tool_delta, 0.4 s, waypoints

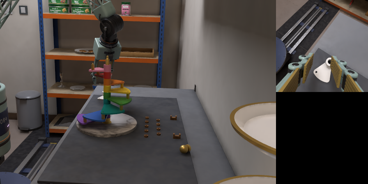R -188 395 1595, -21 87 44, 92 2 40, 49. Base. Camera 1293, 1 28 96, 100 -3 0

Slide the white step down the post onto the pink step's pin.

R492530519494502505499 B500500500
